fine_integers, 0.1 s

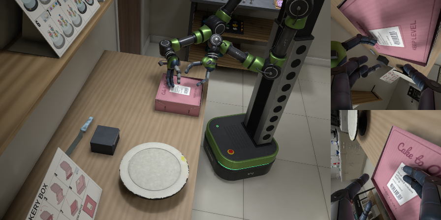R 620 105 135, 5 75 -66, 23 -65 -72, 75, tips 0 -46 145, 12 46 147, -12 46 146. L 519 112 166, 80 21 -56, -50 76 -43, 79, tips 0 49 145, 12 -47 146, -12 -47 147. Base. Camera 1082 1442 1221, -22 -70 -68, -97 25 5
62016,10453,13550,-22830,-2369,-1786,7469,0,-4603,14529,1151,4561,14680,-1151,4592,14646,51940,11222,16636,-8420,20046,-1661,7899,0,4894,14522,1151,-4717,14642,-1151,-4712,14678,0,0,0

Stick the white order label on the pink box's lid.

61340,10746,12780,-22802,-2370,-1790,7405,0,-4599,14534,1151,4595,14680,-1152,4522,14671,51881,15266,19374,-9912,19828,-3638,7956,0,4947,14493,1151,-4697,14634,-1151,-4679,14648,-5,-7,-3
